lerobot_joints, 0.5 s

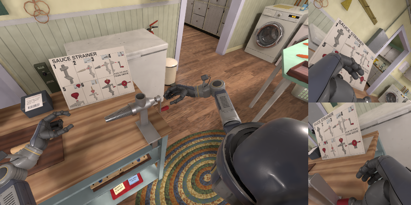R joints 72 46 -48 58 101 -82 -10, 507 -370 97, 4 90 -44, 100 -4 0, 43, tips 16 20 124, 21 77 125, 4 79 125, -12 77 122, -27 80 109. L joints 2 23 15 69 93 -69 -14, 572 88 148, 0 -100 0, -97 0 -26, 44, tips 15 -17 124, 23 -77 126, 6 -76 125, -10 -40 66, -21 -39 60. Torso joints 558. Base. Camera 95 -34 602, 61 -36 -71, -51 -86 0
{"right_j1.pos": 71.8, "right_j2.pos": 46.1, "right_j3.pos": -48.3, "right_j4.pos": 58.2, "right_j5.pos": 101.4, "right_j6.pos": -81.6, "right_j7.pos": -10.3, "right_grip.pos": 44, "right_thumb_x.pos": 15.6, "right_thumb_y.pos": 20.3, "right_thumb_z.pos": 123.8, "right_index_x.pos": 21.0, "right_index_y.pos": 77.4, "right_index_z.pos": 125.4, "right_middle_x.pos": 4.2, "right_middle_y.pos": 78.7, "right_middle_z.pos": 124.8, "right_ring_x.pos": -12.4, "right_ring_y.pos": 77.5, "right_ring_z.pos": 121.7, "right_little_x.pos": -27.4, "right_little_y.pos": 80.3, "right_little_z.pos": 108.9, "left_j1.pos": 1.7, "left_j2.pos": 23.3, "left_j3.pos": 14.8, "left_j4.pos": 68.9, "left_j5.pos": 92.8, "left_j6.pos": -69.4, "left_j7.pos": -13.7, "left_grip.pos": 46, "left_thumb_x.pos": 15.0, "left_thumb_y.pos": -17.4, "left_thumb_z.pos": 124.2, "left_index_x.pos": 23.4, "left_index_y.pos": -76.6, "left_index_z.pos": 125.6, "left_middle_x.pos": 6.2, "left_middle_y.pos": -76.4, "left_middle_z.pos": 125.2, "left_ring_x.pos": -10.0, "left_ring_y.pos": -40.3, "left_ring_z.pos": 66.1, "left_little_x.pos": -21.0, "left_little_y.pos": -38.7, "left_little_z.pos": 59.7, "t1.pos": 558.0, "forward.pos": 0.0, "left.pos": 0.0, "turn_left.pos": 0.0}

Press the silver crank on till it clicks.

{"right_j1.pos": 74.1, "right_j2.pos": 40.8, "right_j3.pos": -49.9, "right_j4.pos": 63.0, "right_j5.pos": 97.5, "right_j6.pos": -80.3, "right_j7.pos": -11.2, "right_grip.pos": 40, "right_thumb_x.pos": 14.8, "right_thumb_y.pos": 19.8, "right_thumb_z.pos": 124.5, "right_index_x.pos": 21.1, "right_index_y.pos": 74.1, "right_index_z.pos": 125.0, "right_middle_x.pos": 4.2, "right_middle_y.pos": 73.8, "right_middle_z.pos": 125.1, "right_ring_x.pos": -12.4, "right_ring_y.pos": 74.1, "right_ring_z.pos": 121.7, "right_little_x.pos": -27.5, "right_little_y.pos": 76.4, "right_little_z.pos": 108.9, "left_j1.pos": 17.6, "left_j2.pos": 38.5, "left_j3.pos": 16.7, "left_j4.pos": 49.2, "left_j5.pos": 86.6, "left_j6.pos": -81.2, "left_j7.pos": -16.3, "left_grip.pos": 46, "left_thumb_x.pos": 15.2, "left_thumb_y.pos": -17.3, "left_thumb_z.pos": 124.2, "left_index_x.pos": 23.3, "left_index_y.pos": -76.7, "left_index_z.pos": 125.6, "left_middle_x.pos": 6.1, "left_middle_y.pos": -76.4, "left_middle_z.pos": 125.2, "left_ring_x.pos": -10.1, "left_ring_y.pos": -40.4, "left_ring_z.pos": 66.1, "left_little_x.pos": -20.6, "left_little_y.pos": -38.6, "left_little_z.pos": 59.8, "t1.pos": 558.0, "forward.pos": 0.0, "left.pos": 0.0, "turn_left.pos": 0.0}
